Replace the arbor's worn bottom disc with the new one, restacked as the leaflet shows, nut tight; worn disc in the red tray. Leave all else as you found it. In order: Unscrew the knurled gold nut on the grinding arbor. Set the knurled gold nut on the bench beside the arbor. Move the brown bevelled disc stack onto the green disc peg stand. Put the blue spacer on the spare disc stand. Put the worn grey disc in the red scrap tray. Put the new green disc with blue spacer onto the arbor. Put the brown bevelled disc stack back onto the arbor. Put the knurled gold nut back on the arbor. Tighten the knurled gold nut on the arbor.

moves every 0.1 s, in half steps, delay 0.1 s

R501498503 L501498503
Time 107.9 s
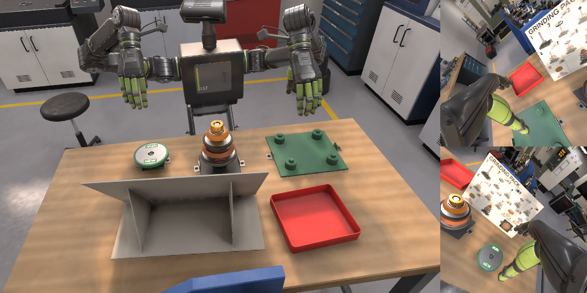C541 R437611444500600500514500401096t515488623i521606624m504606625r487607622l472604602e378605501 L552612429500600500485500599096t515512623i521394624m504394625r487393622l472396602e581609506

R501494503 L501494503
R501486503e500488500 L501486503e500488500
R501474503e500476500 L501474503e500476500
R501464503e500466500 L501464503e500466500
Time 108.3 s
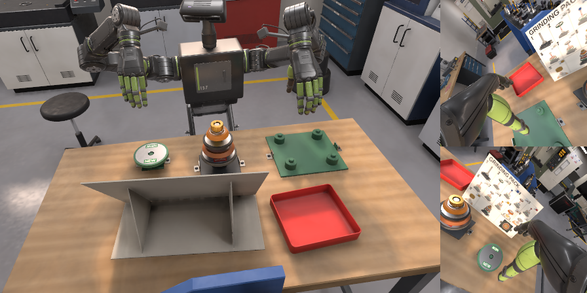C541 R437609444500600500514500401096t515488623i521606624m504606625r487607622l472604602e378604501 L552611429500600500485500599096t515512623i521394624m504394625r487393622l472396602e580607506

R501454503e503460499 L501454503e496460499
R501448503e504456499 L499448504e494454498
R499452502e503458499 L499452504e496456499
R499454502e501458498 L501454503e498458499
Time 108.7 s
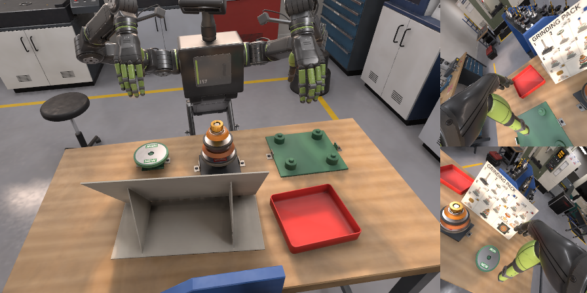C541 R437600444500600500514500401096t515488623i521606624m504606625r487607622l472604602e379595501 L552601429500600500485500599096t515512623i521394624m504394625r487393622l472396602e580599506

R501456503e500458500 L501456503e500458500
R501456503e500458500 L501456503e500458500
R501454504e501458498 L501456503e500458500
R501454504e501458498 L501454503e499458497
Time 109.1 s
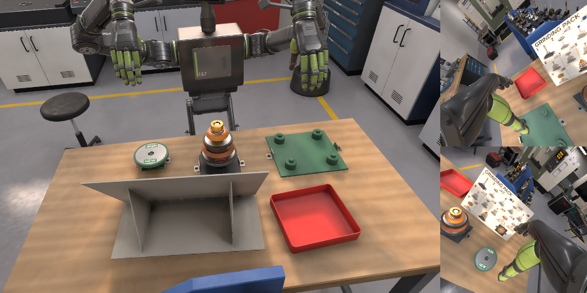C541 R437590444500600500514500401096t515488623i521606624m504606625r487607622l472604602e379586501 L552591429500600500484500599096t515512623i521394624m504394625r487393622l472396602e580589506

R501456503e500458500 L501456503e499458497
R501456503e500456500 L501456503e500458500
R501456503e500456500 L501456503e500458500
R501456503e500458500 L501456504e500458500
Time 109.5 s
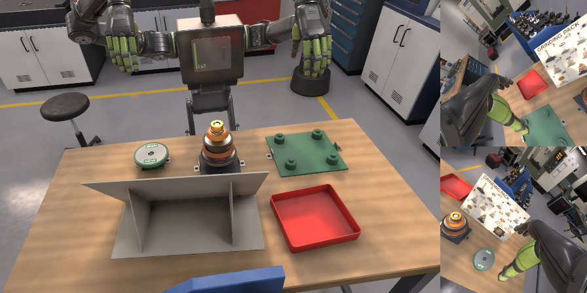C541 R437581444500600500514500401096t515488623i521606624m504606625r487607622l472604602e379577501 L552582429500600500485500599096t515512623i521394624m504394625r487393622l472396602e580580506

R501456503e501460498 L501456504e500460500
R501456504e501460498 L501458503e501460498
R501456504e501458498 L501456503e499458497
R501456503e500458500 L501456503e500458500
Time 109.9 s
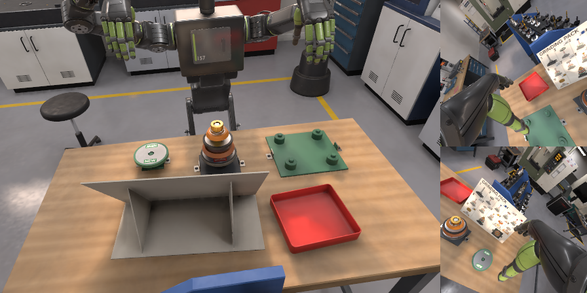C541 R437572444500600500514500401096t515488623i521606624m504606625r487607622l472604602e379568501 L552573429500600500485500599096t515512623i521394624m504394625r487393622l472396602e580571506

R501462503e498460499 L501462504e503462499
R501472503e496468499 L501472504e504470499
R501484503e498482499 L501484503e503484499
hold
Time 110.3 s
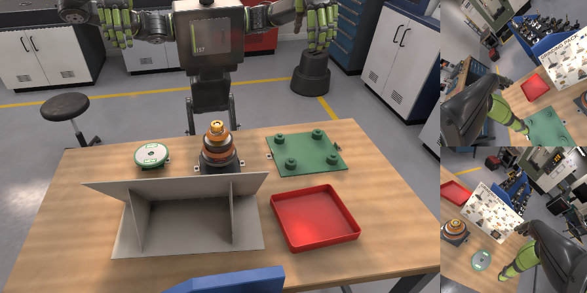C541 R437565444500600500514500401096t515488623i521606624m504606625r487607622l472604602e378559501 L552566429500600500485500599096t515512623i521394624m504394625r487393622l472396602e581563506

hold
hold
R501496504
hold
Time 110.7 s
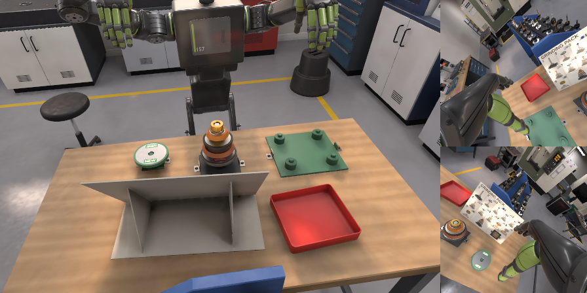C541 R437565444500600500514500401096t515488623i521606624m504606625r487607622l472604602e378559501 L552566429500600500485500599096t515512623i521394624m504394625r487393622l472396602e581562506

B503500499
B513499498
B525497496
B536495494
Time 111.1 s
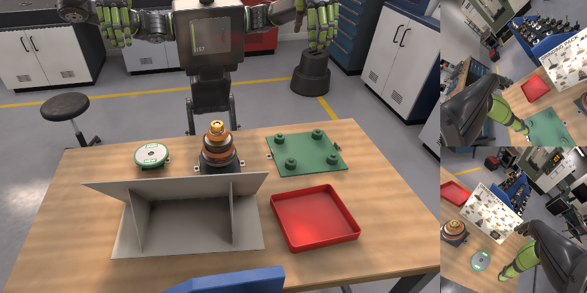C541 R436564443500600499514499401096t515488623i521606624m504606625r487607622l472604602e378559500 L552565427500600500485500599096t515512623i521394624m504394625r487393622l472396602e581562504

B540495493
B539496494
B532496495
B521497496
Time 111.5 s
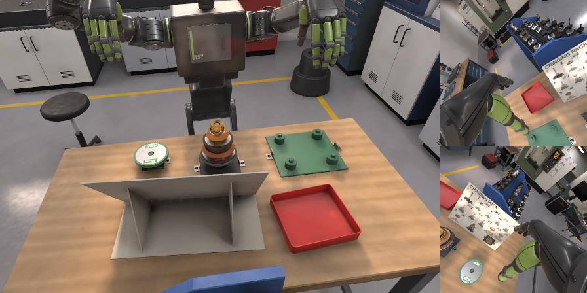C541 R434566423500600500512500401096t515488623i521606624m504606625r487607622l472604602e377559485 L549567406500600501487499599096t515512623i521394624m504394625r487393622l472396602e580562486

hold
hold
hold
hold
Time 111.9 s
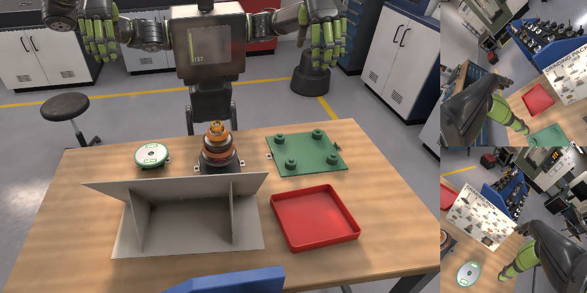C541 R433564423500600499511499401096t515488623i521606624m504606625r487607622l472604602e376559482 L548565405500600500487500599096t515512623i521394624m504394625r487393622l472396602e580562480

hold
hold
hold
hold
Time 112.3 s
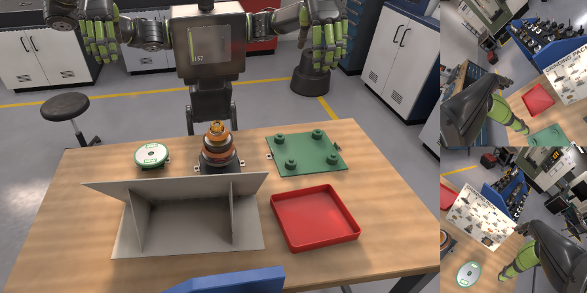C541 R434565421500600500511500401096t515488623i521606624m504606625r487607622l472604602e377559481 L549567403500600501487499599096t515512623i521394624m504394625r487393622l472396602e579562480

hold
hold
R501498503
Lr500504501
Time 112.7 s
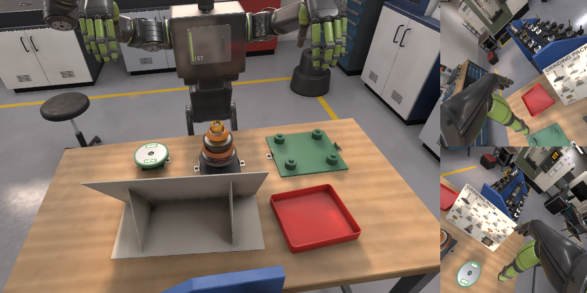C541 R434565423500600499511499401096t515488623i521606624m504606625r487607622l472604602e377559481 L549566405500600500487500599096t515512623i521394624m504394625r487393622l472396602e580562480

L501502498i501500500m501500500r500524499l501512505
Li502500500m502500500r501558481l504543504
Li502500500r502559455l507563480
Lr503538450l506550456
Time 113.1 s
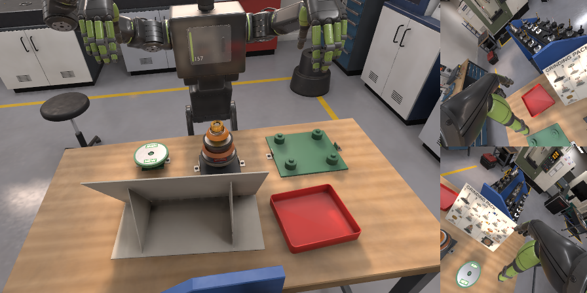C541 R434565422500600500511500401096t515488623i521606624m504606625r487607622l472604602e377559481 L549566404500600500487500599096t515512623i522395624m505394625r488438613l474426609e580562480

Lr501511468l503522458
Lr501501489l500502477
Ll500499492
Lr500500498l500499497
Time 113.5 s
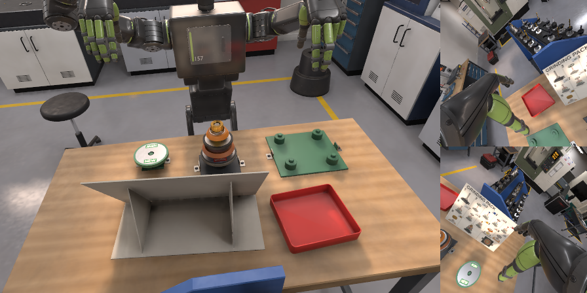C541 R434565422500600500511500401096t515488623i521606624m504606625r487607622l472604602e377559481 L549566404500600500487500599096t515512623i523394624m506394625r490461570l478462563e580562480

Rr500497501 Lr500499496l501499498
Ri501500500m501500500r500476499l501488505
Ri502500500m502500500r501442481l505457504 Lr500500498l500500499
Ri502500500r502440455l507437480 Lr500500499
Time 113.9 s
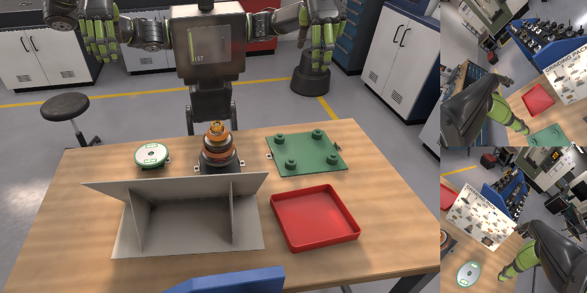C541 R434565422500600500511500401096t515488623i522605624m504606625r487590622l473597606e377559481 L549566404500600500487500599096t515512623i523394624m506394625r490460567l479461560e580562480

Rr502462451l505450456
Rr501489468l503478458
Rr501499489
Rr501500497l500502493
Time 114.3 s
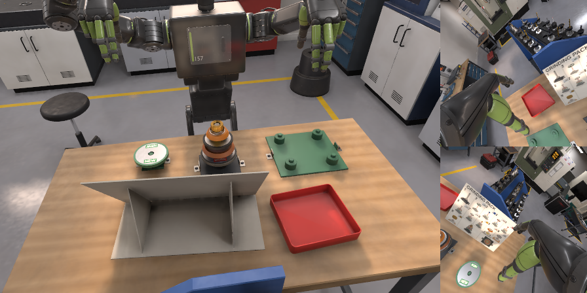C541 R434565422500600500511500401096t515488623i523606624m506606625r489539572l479538565e377559481 L549566404500600500487500599096t515512623i523394624m506394625r490460566l478461560e580562480

Rr501500498l500501496 L503500510499500502500t500492501i501511501m500508500
Rr500501495 L510504527498498506500t500488501i501515501m500512500
Rr500501496 L519510549499498510500t500487501i500513500m500512500
L529518569499498516500t500488500i500510500m500512500
